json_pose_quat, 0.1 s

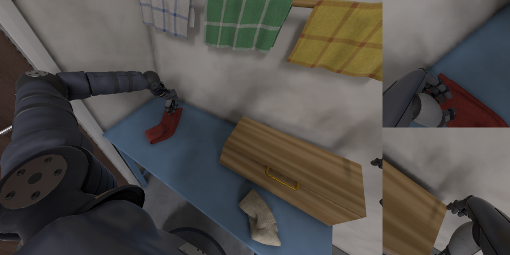R 499 -260 233, 0 0 -100, 100 0 0, 96, tips 15 -12 123, 21 106 124, 4 106 125, -13 107 122, -28 104 102. L 523 461 75, -16 0 -99, -99 0 16, 16, tips 15 -31 124, 21 -63 125, 4 -62 125, -13 -63 122, -27 -65 109. Base. Head 35 48. Camera 115 45 585, 55 38 -74, 57 -82 0
{"right": {"position": [0.499, -0.260, 0.233], "rotation": [0.000, -0.707, -0.707, 0.000], "gripper": 0.096, "thumb": [0.015, -0.012, 0.123], "index": [0.021, 0.106, 0.124], "middle": [0.004, 0.106, 0.125], "ring": [-0.013, 0.107, 0.122], "little": [-0.028, 0.104, 0.102]}, "left": {"position": [0.523, 0.461, 0.075], "rotation": [0.056, 0.705, -0.705, -0.056], "gripper": 0.016, "thumb": [0.015, -0.031, 0.124], "index": [0.021, -0.063, 0.125], "middle": [0.004, -0.062, 0.125], "ring": [-0.013, -0.063, 0.122], "little": [-0.027, -0.065, 0.109]}, "base": [0.000, 0.000, 0.000], "head": [0.611, 0.837]}

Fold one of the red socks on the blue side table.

{"left": {"position": [0.536, 0.467, 0.077], "rotation": [0.040, 0.736, -0.675, -0.037], "ring": [-0.013, -0.064, 0.122]}}
